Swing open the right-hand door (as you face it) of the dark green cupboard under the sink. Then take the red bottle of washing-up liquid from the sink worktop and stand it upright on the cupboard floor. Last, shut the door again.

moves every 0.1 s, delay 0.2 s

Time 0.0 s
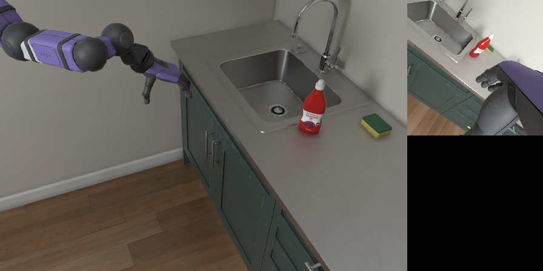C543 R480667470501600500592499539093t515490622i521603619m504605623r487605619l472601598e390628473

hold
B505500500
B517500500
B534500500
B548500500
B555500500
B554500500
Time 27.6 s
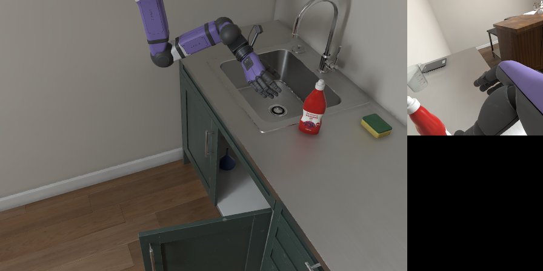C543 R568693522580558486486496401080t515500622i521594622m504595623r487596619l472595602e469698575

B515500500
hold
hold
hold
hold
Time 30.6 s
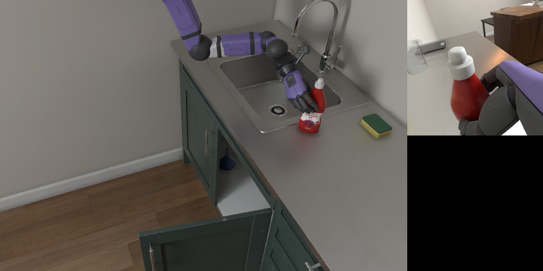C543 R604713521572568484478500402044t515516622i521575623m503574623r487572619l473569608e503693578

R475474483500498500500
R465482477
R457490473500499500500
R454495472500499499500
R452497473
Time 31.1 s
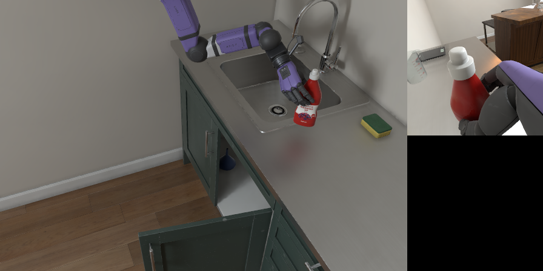C543 R594701515572568486481500402044t515516622i520575623m503575623r487572619l473568608e499694576

R451498474500501500500
R451498475500502500500
R450499477500503500500
R448500479499504500500
R448499481499504500500
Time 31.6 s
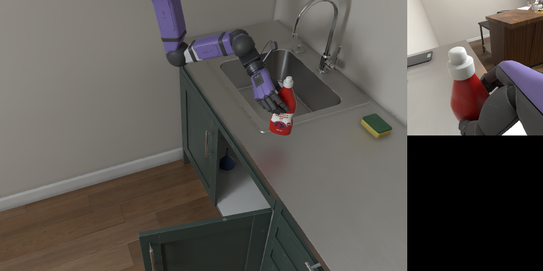C543 R573699502573567486481501402044t515516622i520575623m503575623r487572619l473568608e480698575

R448500483500505500500
R447502485500506500500
R447504487499508500500
R450506490500508500500
R457506494500507500500
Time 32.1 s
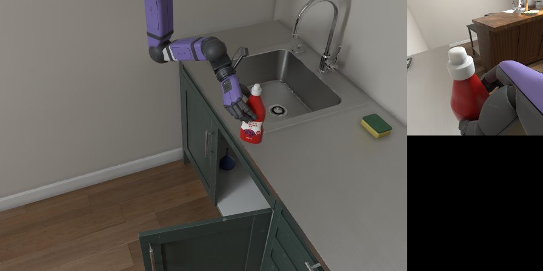C543 R547699492571567481474500403044t515516622i520575623m503575623r487572619l473568608e464698583

R465505497500506500500
R475504499500504500500
R485502499500503499500
hold
hold
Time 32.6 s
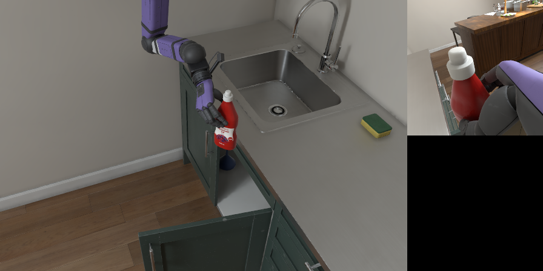C543 R524703488568568472463500407044t515516622i520575623m503575623r487572619l473568608e457696596

hold
hold
hold
R500501500
R500504500e501505500
R499507500e501509500
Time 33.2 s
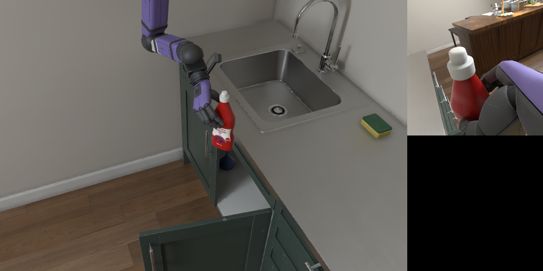C543 R522703488569567471461500408044t515516622i520575623m503575623r487572619l473568608e457696597

R499510500e501513499
R500513500e501515499
R500517500e501519499
R500520500e501522500
R499523499t502527493m501488497r500497500e501523500
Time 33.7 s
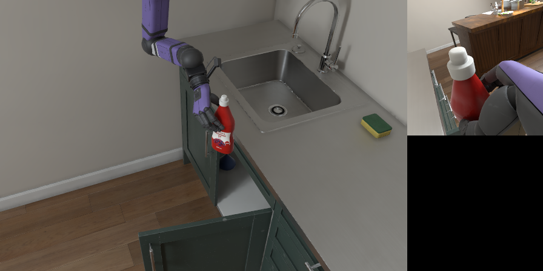C543 R522707488569567471461500408044t515516622i520575623m503575623r487572619l473568608e457700597

R500526500e500523502
R500526500e500522502
R500525500e500522501
R499521499m501488497r500496499e501522500
R500520500e501522500
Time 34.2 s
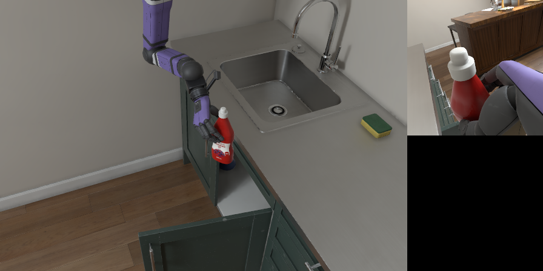C543 R522719488569567471461500408044t514516622i520575623m504575623r487573620l473568608e456712598

R500520500e501522500
R500521500e501522500
R499522500e501522500
R500520500e501523500
R500521500e501523499
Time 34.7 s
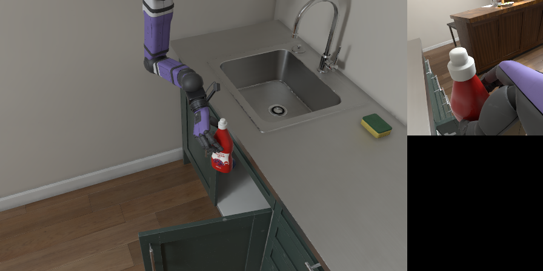C543 R522732488569567471461500408044t514516622i520575623m504574623r487572619l473568608e456723598

R500520499e501523499
R500522500e501522500
R500521500e501522500
R500521500e501522500
R500521500e501522500
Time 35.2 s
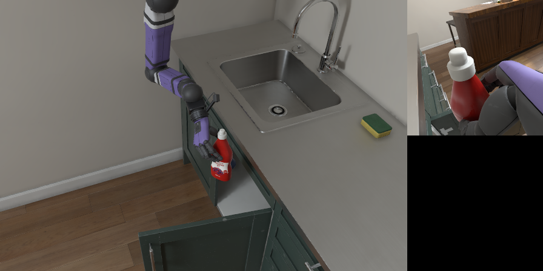C543 R522744488569567471461500408044t514515622i520575623m504574623r487572619l473568608e456734598

R500521500e501522500
R499521500e501522500
R499520500e501523500
R500521500e501523500
R500521500e501523499
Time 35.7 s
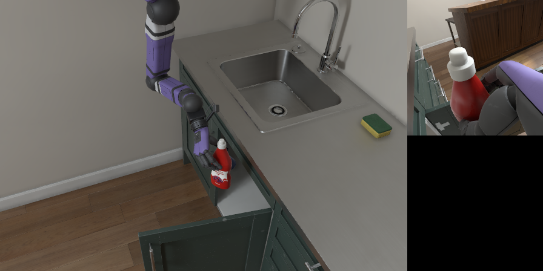C543 R522755488569567471461500408044t514515622i520575623m504574623r487572619l473568608e456746598

R500522500e501523500
R500523500e501523500
R500522500e501523500
R500521500e501523499
R500521499e501523499
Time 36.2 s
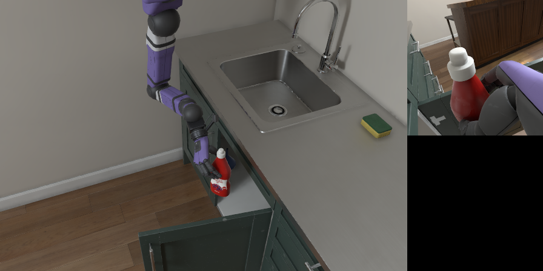C543 R522767488569567471461500408044t514515622i520575623m504574623r487572619l473568608e456757598

R500522499e501523500
R500521500e501523500
R499522500e500523500
R499521500e501523500
R500521500e501523500
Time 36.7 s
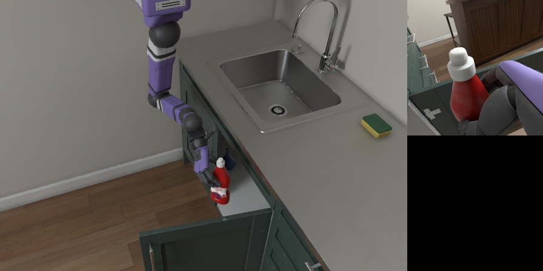C543 R522778488569567471461500408044t514515622i520575623m504574623r487572619l473568608e456769598

R500521500e500523500
R500522500e500523500
R500522500e501523500
R500522500e501523500
R500521500e501523499
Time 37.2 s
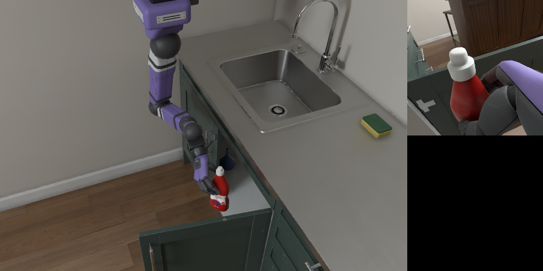C543 R522789488569567471461500408044t514515622i520575623m504574623r487572619l473568608e456781598

R500518500e501523498
R500515500e502523497
R500512499e502518498
R500508499e501511499
R500504500e501505500
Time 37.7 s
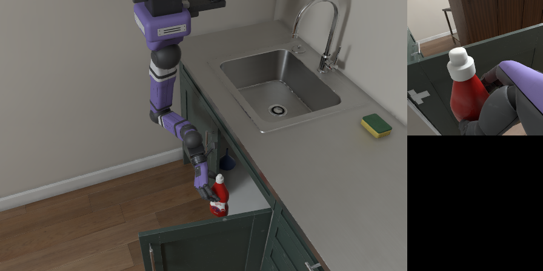C543 R522800488569567471461500408044t514515622i520575623m504574623r487572619l473568608e456793597

hold
hold
Rt504528492
hold
hold
